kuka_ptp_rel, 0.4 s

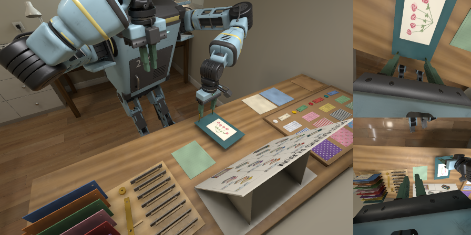R joints 126 42 -67 111 114 -115 77, 387 -193 368, 0 0 -100, 0 100 0, 15. L joints 122 16 -115 100 -82 67 75, 449 40 81, 0 0 -100, -9 -100 0, 66. Torso joints 455. Base. Camera 803 -449 600, -55 47 -69, 67 74 -3

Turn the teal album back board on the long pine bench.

R: PTP_REL {A1 0.01, A2 -0.06, A3 -0.01, A4 -0.03, A5 -0.01, A6 0.00, A7 0.02}
L: PTP_REL {A1 -0.63, A2 -0.88, A3 -1.21, A4 2.83, A5 -1.92, A6 -2.27, A7 22.84}
L: GRIP(72.3)
